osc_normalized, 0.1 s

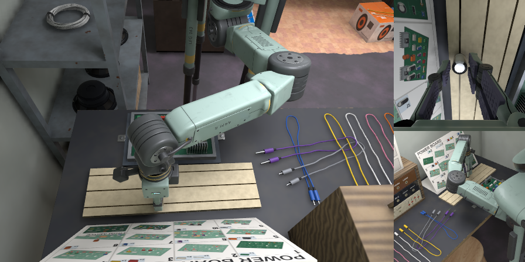R 802 -87 56, 1 -1 -100, -97 -25 -1, 31. Base. Camera 1051 11 694, -59 -5 -81, -18 98 6

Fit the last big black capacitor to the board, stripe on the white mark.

[0.000, 0.000, 0.000, 0.000, 0.000, 0.000, 1.00, 0.000, 0.000, 0.000]
